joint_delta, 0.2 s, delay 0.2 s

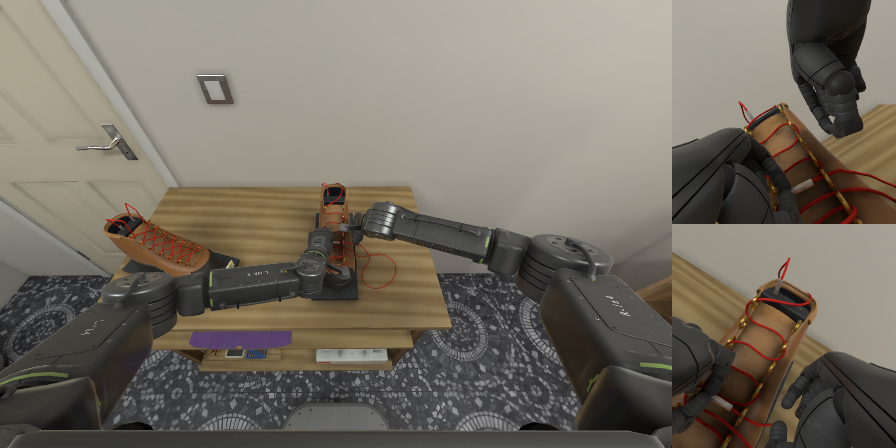R joints 62 31 -87 91 35 -56 80, 563 -51 141, -5 22 -97, 100 -1 -5, 6, tips 14 26 90, 15 53 92, 5 36 62, -8 34 55, -18 33 50. L joints 48 26 -91 93 -22 -60 107, 559 15 123, 48 -20 -85, -87 -1 -49, 0, tips 15 -31 90, 16 -43 92, 6 -37 55, -8 -35 49, -18 -35 44. Torso joints 853. Base. Head 0 50. Camera 132 0 719, 64 0 -77, 0 -100 0

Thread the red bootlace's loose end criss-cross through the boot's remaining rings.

R511543503538527525499500t500499500i500500500m500500500l500500499 L525484482523543388425500t501496498i501504497m500500500r500500500l500500500 B500500500 E500500
